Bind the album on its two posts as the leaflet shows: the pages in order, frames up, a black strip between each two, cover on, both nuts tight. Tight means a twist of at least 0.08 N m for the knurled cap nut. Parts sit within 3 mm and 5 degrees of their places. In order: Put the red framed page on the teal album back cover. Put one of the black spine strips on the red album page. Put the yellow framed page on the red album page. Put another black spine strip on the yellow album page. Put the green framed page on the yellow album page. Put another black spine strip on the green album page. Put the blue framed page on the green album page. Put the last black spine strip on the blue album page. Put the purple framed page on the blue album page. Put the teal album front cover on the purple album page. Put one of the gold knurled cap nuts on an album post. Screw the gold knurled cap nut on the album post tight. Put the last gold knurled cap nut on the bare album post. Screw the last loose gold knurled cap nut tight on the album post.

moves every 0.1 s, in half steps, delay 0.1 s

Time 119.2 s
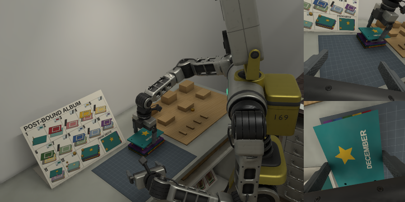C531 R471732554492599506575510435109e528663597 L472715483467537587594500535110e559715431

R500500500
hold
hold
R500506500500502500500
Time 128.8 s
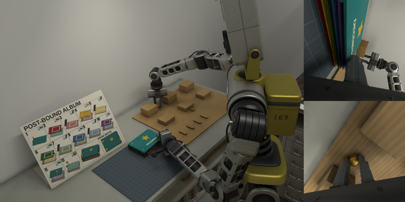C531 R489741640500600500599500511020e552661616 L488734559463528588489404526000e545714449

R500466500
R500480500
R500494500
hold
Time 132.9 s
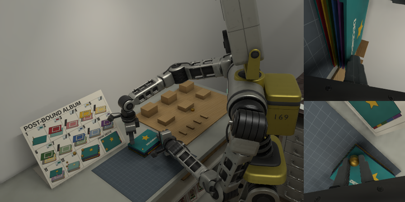C531 R456733549500600500481500598020e518661581 L488734559463528588489404526000e545714449

R500508500
hold
hold
R500502500500544500500
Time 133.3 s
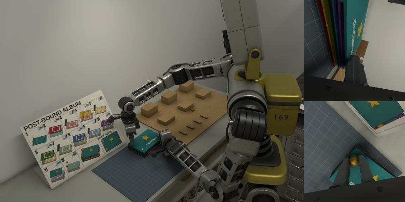C531 R456734549500600500481500598020e518662580 L488734559463528588489404526000e545714449

R500502500500590500500e502500502
R500502500500606500500
R500502500500608500500
R500502500500608500500
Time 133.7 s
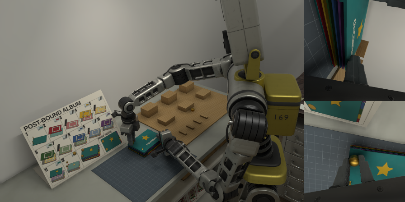C531 R456734548500600500543500590020e518662580 L488734559463528588489404526000e545714449

R500502500500606500500e498502498
R498502500500606500500
R498502500500608500500
R498502500500608502500
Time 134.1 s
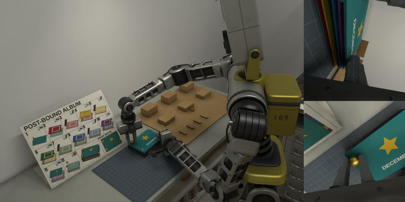C531 R456734548500600500595500531020e518663580 L488734559463528588489404526000e545714449

R498502500500606500500e500502498
R498502500500606500500
R498502500500608500500
R498502502500608500500
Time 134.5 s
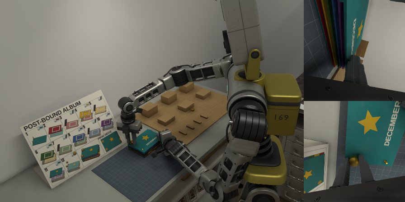C531 R455734548500600500588500453020e518664580 L488734559463528588489404526000e545714449

R498502502500606500500e500504498
R500502502500606500500
R500502502500608500500
R500502502500608500500
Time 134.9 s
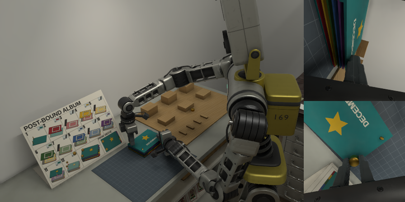C531 R455734549500600500527500404020e519665580 L488734559463528588489404526000e545714449

R500502502500608500500e500502500
R500502502500606500500
R500502502500606500500
R500502502500608500500
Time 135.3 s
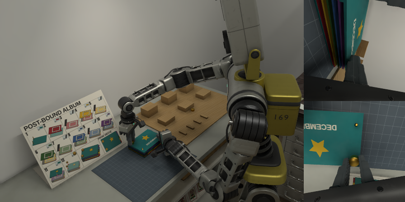C531 R455734549500600500449500414020e519666580 L488734559463528588489404526000e545714449

R500502502500608500500
R500502502500606500500e502504500
R500502500500606500500
R502502500500608500500
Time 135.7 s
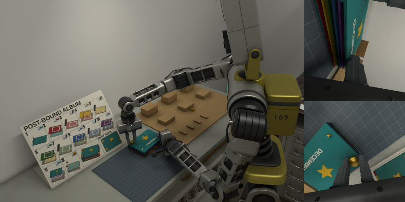C531 R455734549500600500403500477020e520668579 L488734559463528588489404526000e545714449

R502502500500608500500
R502502500500606500500e502508500
R502502500500600500500
R500502500500562500500
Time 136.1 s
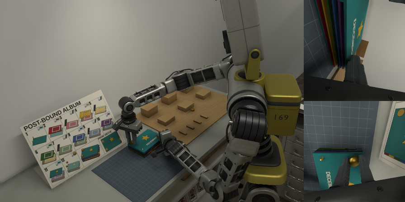C531 R456735549500600500416500554020e521670579 L488734559463528588489404526000e545714449

R500502500500522500500
hold
hold
R500502500500500500514
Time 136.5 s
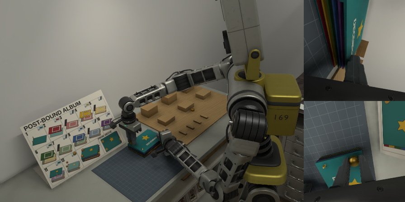C531 R456735549500600500428500569020e521671579 L488734559463528588489404526000e545714449

R500502500500500500508
hold
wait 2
R498500500
R498500498500492500500
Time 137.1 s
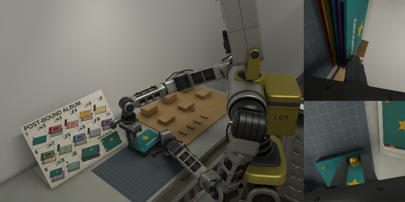C531 R456735549500600500428500569028e521671579 L488734559463528588489404526000e545714449

R498500498500454500500
R498500500500414500500
R500500500500396500500e492486502
R500500500500392500500
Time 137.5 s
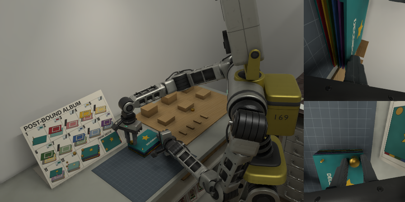C531 R455735549500600500409500541028e520671579 L488734559463528588489404526000e545714449

R500500500500392500500
R500502500500392500500
R500500500500392500500
R500500502500392500500e496488504
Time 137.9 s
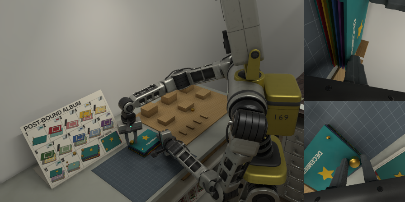C531 R456735548500600500407500462028e520669579 L488734559463528588489404526000e545714449

R500500502502392500500
R498500500500392500500
R500500500500392498500
R500500500500392498500
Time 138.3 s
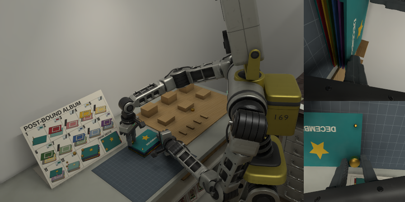C531 R455735549500600500464500407028e519667580 L488734559463528588489404526000e545714449

R500500500500392500500e496490502
R500500500500392500500
R500500500500392500500
R500502500500392500500
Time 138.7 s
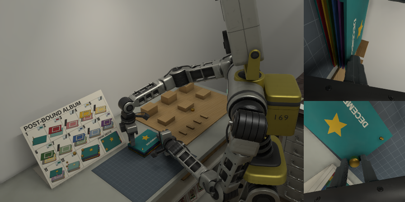C531 R456735549500600500544500410028e519665580 L488734559463528588489404526000e546714449

R500500500500392500500
R500500500500394500500e496488500
R498500500500394500500
R498500502500392500500
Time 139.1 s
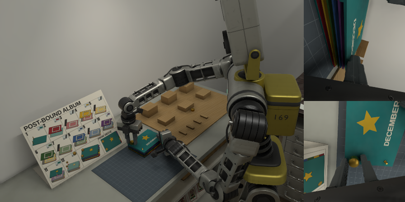C531 R456735549500600500592500461028e518664580 L488734559463528588489404526000e545714449

R500502500500392500500
R500500500500392500500
R500500500500392500500e498492502
R500500500500392500500
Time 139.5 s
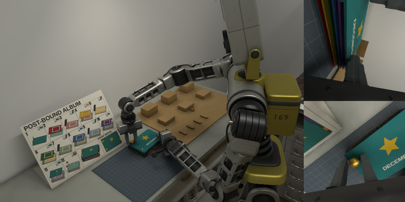C531 R455735549500600500587500549028e518663580 L488734559463528588489404526000e545714449

R500500502500392500500
R500500500500392500500
R500500500500392500500
R500500500500400500500e494492498
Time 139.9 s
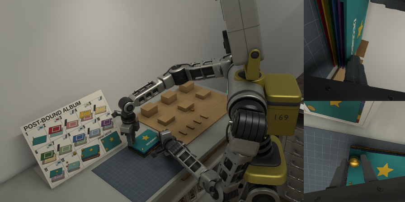C531 R456735549500600500524500597028e518662580 L488734559463528588489404526000e545714449

R500500500500436500500
hold
hold
R500502502500500500483
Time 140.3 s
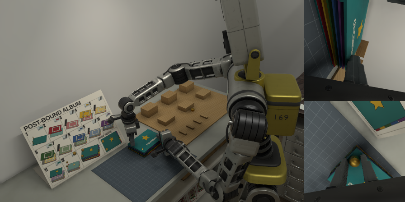C531 R456735549500600500476500597028e518661581 L488734559463528588489404526000e545714449

hold
hold
R498500500
R498500500500508500500
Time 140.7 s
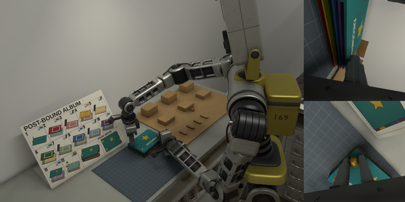C531 R456735549500600500476500597020e518661581 L488734559463528588489404526000e545714449

R498500500500546500500
R498500500500588500500
R498500500500606500500
R498500500500608500500e502500500
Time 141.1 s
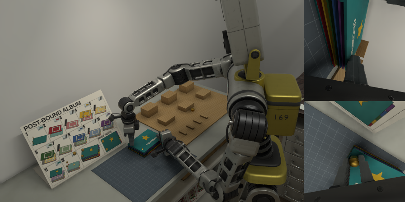C531 R456735549500600500510500600020e518662580 L488734559463528588489404526000e545714449

R500500500500608500500
R500500500500610500500
R500500500500610500500
R500500500500608500500e500500500
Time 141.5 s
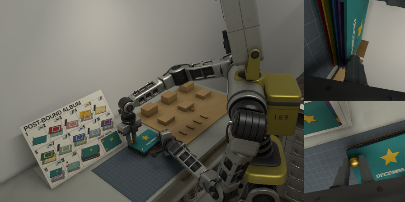C531 R456735549500600500579500561020e518663580 L488734559463528588489404526000e545714449

R500500502500608500500
R500500502500610500500
R500500500500610500500
R500500500500608500500
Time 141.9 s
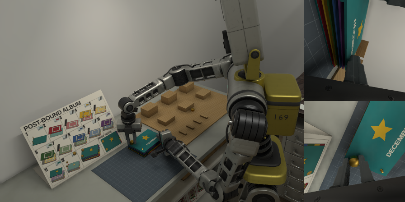C531 R455735549500600500599500483020e518664580 L488734559463528588489404526000e545714449

R500500500500608500500e500502500
R502500500500610500500
R502500500500610500500
R502500500500608500500
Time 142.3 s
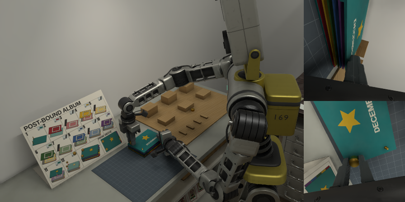C531 R455735549500600500555500416020e519665580 L488734559463528588489404526000e546714449

R502500500500608500500e500502500
R502502500500608500500
R500500500500610500500
R500500500500610500500
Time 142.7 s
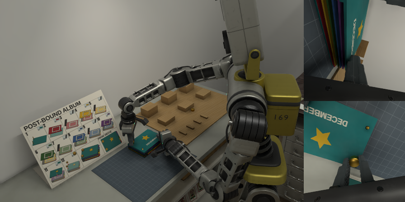C531 R455735549500600500476500403020e519666580 L488734559463528588489404526000e546714449

R500500500500608500500
R500500500500608500500e500504498
R500500500500610500500
R500500500500610500500
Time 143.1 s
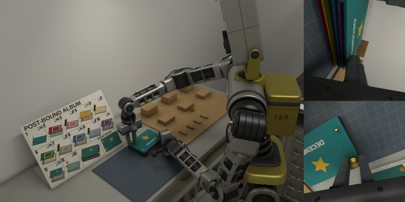C531 R455735549500600500413500452020e520668579 L488734559463528588489404526000e546714449

R500500500500608500500
R500500500500608500500e502504498
R500500500500610500500
R500500500500602500500
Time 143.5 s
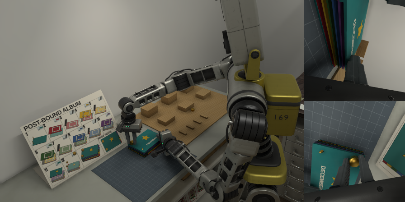C531 R456735549500600500405500531020e520670579 L488734559463528588489404526000e545714449

R498500500500562500500
R498500500500522500500
hold
hold
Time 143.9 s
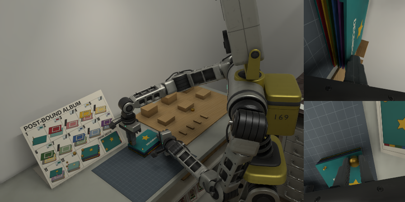C531 R456735549500600500431500572020e521671578 L488734559463528588489404526000e545714449

R498500500500500500515
R498500500500500500508
hold
hold
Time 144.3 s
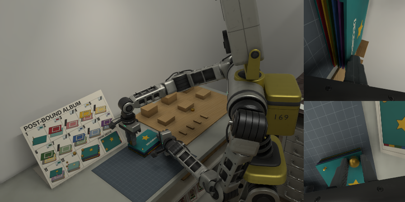C531 R455735549500600500431500573028e520671578 L488734559463528588489404526000e545714449

R500502500500492500500
R500500500500454500500
R500500500500414500500e498490506
R500500500500396500500
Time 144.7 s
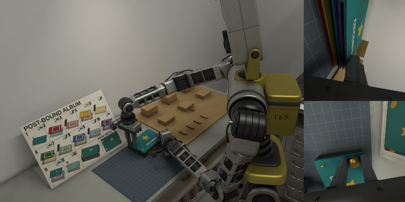C531 R455735549500600501416500554028e520671578 L488734559463528588489404526000e545714449

R500500500500392500500
R500500500500390500500
R500500500500390498500e496486502
R500502500500392498500
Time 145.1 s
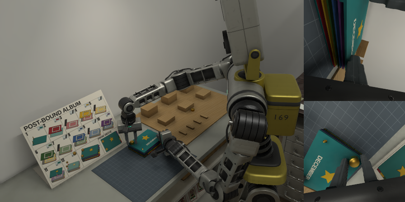C531 R456735549500600501403500476028e520669579 L488734559463528588489404526000e545714449

R500500500500392500500
R500500500498392500500
R500500502500392498500
R500502502500390500500e496488502
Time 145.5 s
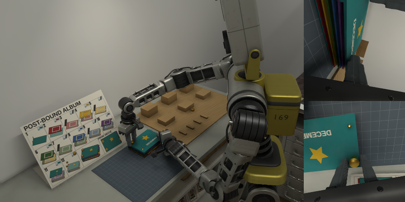C531 R455735549500600500451500413028e519667580 L488734559463528588489404526000e545714449

R500500500500390500500
R500500500500392500500
R500500500500392500500
R500500500500392500500
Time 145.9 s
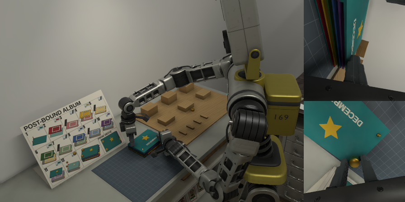C531 R456735549500600500531500405028e519665580 L488734559463528588489404526000e545714449

R500500500500392500500e496490502
R500502500500390500500
R498500502500390500500
R498500502500392500500
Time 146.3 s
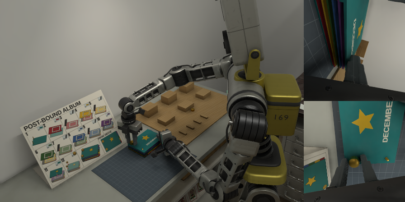C531 R456735549500600500591500458028e519664580 L488734559463528588489404526000e545714449

R500500500502392500500
R500500500502392500500e494488498
R500500500500392500500
R500500500500392500500
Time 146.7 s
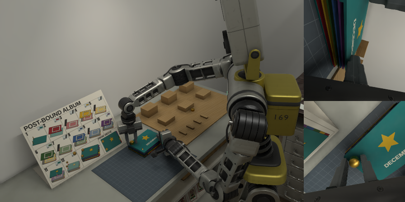C531 R455735549500600501593500538028e518663580 L488734559463528588489404526000e545714449

R500500500500390498500
R500500500500390498500
R500500500500392500500
R500500500500392500500e498492502
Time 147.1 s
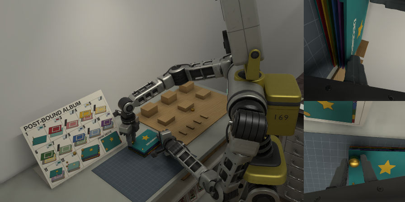C531 R456735549500600501544499590028e518662580 L488734559463528588489404526000e545714449

R500500500500398500500
R498500500500436500500
hold
hold
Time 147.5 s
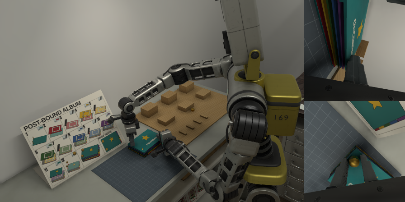C531 R455735549500600501477499597028e517661580 L488734559463528588489404526000e546714449

R500502500498500500483
hold
hold
hold
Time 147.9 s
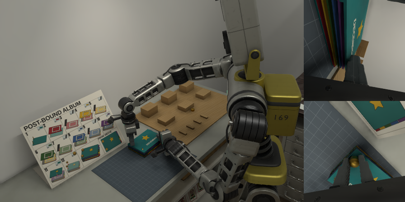C531 R455735549500600500477500597020e518662580 L488734559463528588489404526000e546714449

R500500500500508500500
R500500500500546500500
R500500500500586500500
R500500500500606500500e498500498
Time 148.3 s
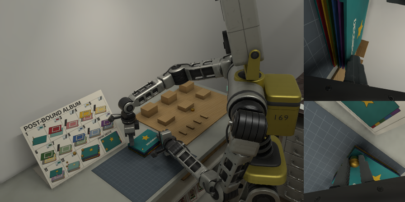C531 R455735549500600500501500600020e518662580 L488734559463528588489404526000e546714449

R500500500500608500500
R500500500500608500500
R500500500500610500500
R500500500500610500500e498502498
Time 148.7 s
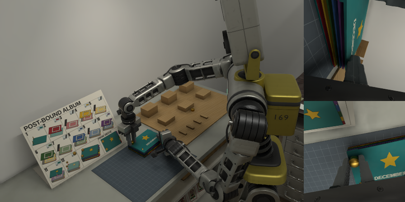C531 R456735549500600500573500568020e518663580 L488734559463528588489404526000e546714449

R500500500500608500500
R500500500500608500500
R500500500500610500500
R500500500500610500500e500502498
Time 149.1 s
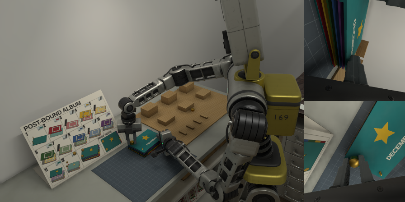C531 R456735549500600500600500493020e518664580 L488734559463528588489404526000e546714449

R500500500500608500500
R500500500500608500500
R500500500500610500500
R500500500500610500500e500502500
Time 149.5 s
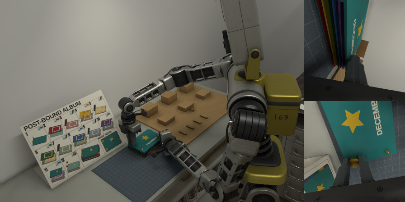C531 R456735549500600500562500422020e519665580 L488734559463528588489404526000e545714449

R500500500500608500500
R500500500500608500500
R500500500500610500500
R500500500500610500500e502504500
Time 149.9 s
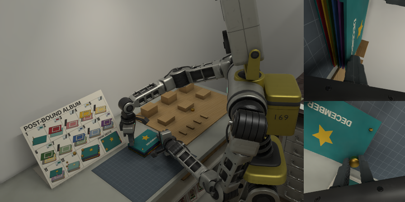C531 R456735549500600500485500401020e519666580 L488734559463528588489404526000e546714449

R500500500500608500500
R500500500500608500500
R500500500500608500500
R500500500500610500500e500504498
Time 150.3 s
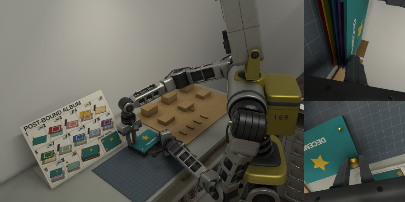C531 R456735549500600500417500444020e519668579 L488734559463528588489404526000e546714449

R500500500500610500500
R500500500500608500500
R500500502500608500500
R500500500500610500500
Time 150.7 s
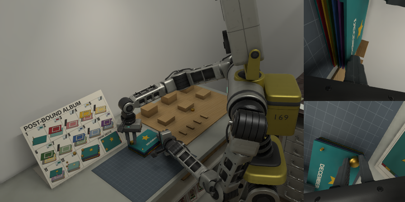C531 R456735549500600500402500522020e520669579 L488734559463528588489404526000e545714449

R500500500502602500500e500504496
R500500500500562500500
R500500500500522500500
hold
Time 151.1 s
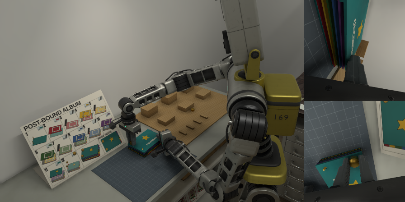C531 R455735549500600500431500573020e520671578 L488734559463528588489404526000e545714449

hold
R500500500500500500515
R500500500500500500508
hold
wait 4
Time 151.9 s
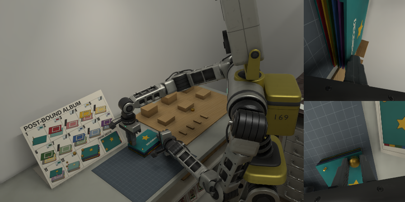C531 R456735549500600500432500573028e520671578 L488734559463528588489404526000e545714449

hold
R500500502500492500500
R500500502500454500500
R500500500500414500500
